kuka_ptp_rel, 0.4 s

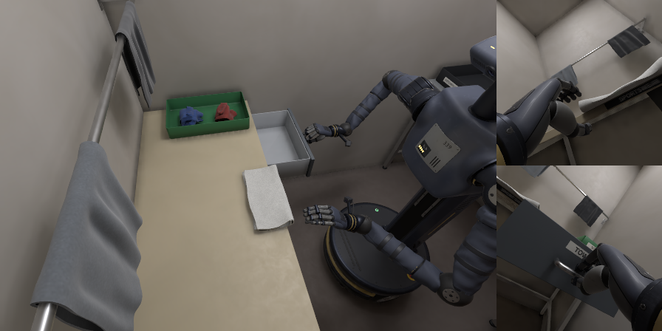R joints -49 61 -6 106 -110 -49 160, 381 -410 702, 82 4 -57, 57 3 82, 3, tips 15 33 124, 20 51 125, 5 52 124, -12 53 122, -28 49 109. L joints 15 28 -61 104 -92 -59 111, 532 68 803, 96 -11 -26, -26 -2 -97, 63, tips 15 -8 124, 21 -85 126, 4 -86 125, -13 -86 122, -27 -88 109. Torso joints 575. Base. Camera 814 494 1636, -10 -64 -76, -99 15 0

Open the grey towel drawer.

R: PTP_REL {A1 -2.58, A2 0.31, A3 0.53, A4 0.17, A5 -0.69, A6 -1.96, A7 0.62}
R: GRIP(0.0)
R: SET_thumb({thumb_x -1.1, thumb_y -0.3, thumb_z 1.0})
L: PTP_REL {A1 0.02, A2 -0.04, A3 0.00, A4 -0.06, A5 0.01, A6 0.02, A7 -0.02}
L: GRIP(62.4)
